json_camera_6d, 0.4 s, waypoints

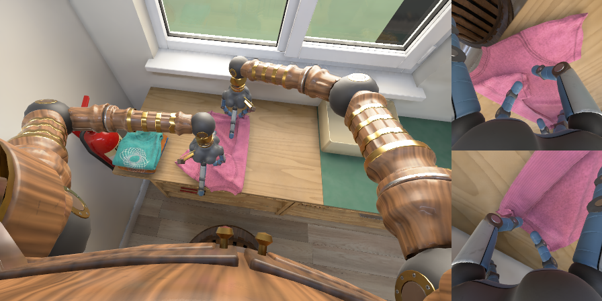R 49 -185 1022, -1 47 88, -99 -15 7, 30, tips 0 -25 179, 146 0 158, 0 25 179, -144 0 160. L -76 51 888, -1 46 89, -99 -14 6, 36, tips 0 28 179, 146 0 158, 0 -27 179, -145 0 159. Base. Camera 1704, 0 -47 -88
{"right": {"position": [0.049, -0.185, 1.022], "rotation": [-0.159, 0.871, -0.464, -0.987, -0.145, 0.066], "gripper": 0.030, "thumb": [0.000, -0.025, 0.179], "index": [0.146, 0.000, 0.158], "middle": [0.000, 0.025, 0.179], "ring": [-0.144, 0.000, 0.160]}, "left": {"position": [-0.076, 0.051, 0.888], "rotation": [-0.157, 0.874, -0.460, -0.988, -0.143, 0.064], "gripper": 0.036, "thumb": [0.000, 0.028, 0.179], "index": [0.146, 0.000, 0.158], "middle": [0.000, -0.027, 0.179], "ring": [-0.145, 0.000, 0.159]}, "base": [0.000, 0.000, 0.000]}

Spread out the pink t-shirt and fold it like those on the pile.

{"right": {"position": [-0.060, -0.202, 1.024], "rotation": [-0.160, 0.872, -0.463, -0.986, -0.165, 0.029], "gripper": 0.031, "thumb": [0.000, -0.026, 0.179], "index": [0.146, 0.000, 0.158], "middle": [0.000, 0.025, 0.179], "ring": [-0.147, 0.000, 0.156]}, "left": {"position": [-0.190, 0.026, 0.894], "rotation": [-0.156, 0.874, -0.461, -0.988, -0.141, 0.067], "gripper": 0.036, "thumb": [0.000, 0.028, 0.179], "index": [0.146, 0.000, 0.157], "middle": [0.000, -0.028, 0.179], "ring": [-0.146, 0.000, 0.158]}, "base": [0.000, 0.000, 0.000]}
